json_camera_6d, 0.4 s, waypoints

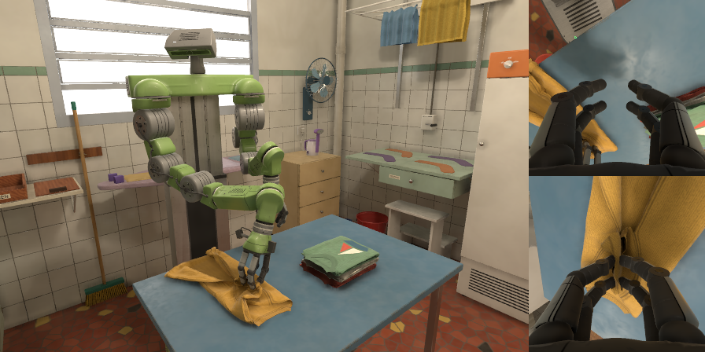R -42 312 960, -23 97 -2, 52 14 84, 0, tips 18 -6 147, 18 9 147, -18 8 147, -18 -8 148. L 27 170 1202, 2 97 26, 99 -5 11, 30, tips 18 23 146, 18 -23 146, -18 -23 146, -18 23 146. Base. Camera 599, -2 -97 -26
{"right": {"position": [-0.042, 0.312, 0.960], "rotation": [-0.821, -0.186, 0.539, 0.521, 0.140, 0.842], "gripper": 0.000, "thumb": [0.018, -0.006, 0.147], "index": [0.018, 0.009, 0.147], "middle": [-0.018, 0.008, 0.147], "ring": [-0.018, -0.008, 0.148]}, "left": {"position": [0.027, 0.170, 1.202], "rotation": [-0.117, -0.255, 0.960, 0.993, -0.052, 0.107], "gripper": 0.030, "thumb": [0.018, 0.023, 0.146], "index": [0.018, -0.023, 0.146], "middle": [-0.018, -0.023, 0.146], "ring": [-0.018, 0.023, 0.146]}, "base": [0.000, 0.000, 0.000]}

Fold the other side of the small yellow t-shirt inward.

{"right": {"position": [-0.043, 0.312, 0.959], "rotation": [-0.822, -0.185, 0.539, 0.521, 0.139, 0.842], "gripper": 0.000, "thumb": [0.018, 0.026, 0.126], "index": [0.018, -0.034, 0.115], "middle": [-0.018, -0.035, 0.114], "ring": [-0.018, 0.035, 0.114]}, "left": {"position": [0.027, 0.171, 1.202], "rotation": [-0.117, -0.255, 0.960, 0.993, -0.052, 0.107], "gripper": 0.030, "thumb": [0.018, 0.023, 0.147], "index": [0.018, -0.023, 0.147], "middle": [-0.018, -0.024, 0.146], "ring": [-0.018, 0.023, 0.146]}, "base": [0.000, 0.000, 0.000]}
